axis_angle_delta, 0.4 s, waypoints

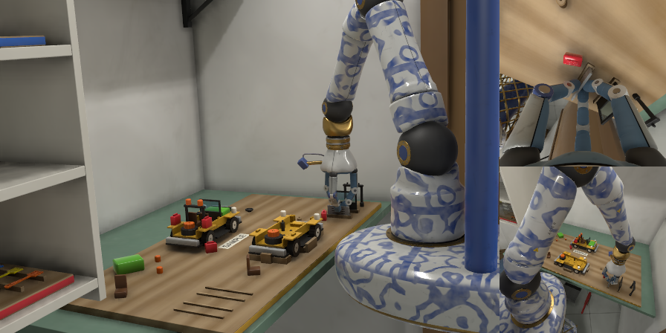R 338 -266 45, 1 0 -100, 0 -100 0, 1, tips 0 -12 145, 7 4 145, -4 3 145. Base. Camera -203 1212 471, 46 -86 -20, -89 -46 -6

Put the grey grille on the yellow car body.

position: 0.1 1.2 3.7; rotation: -0.11 -0.13 -0.98 0.5; gripper: 0.0; thumb: 0.0 0.9 -0.4; index: -1.1 -0.6 -0.6; middle: 1.1 -0.7 -0.8
base: 0.0 0.0 0.0
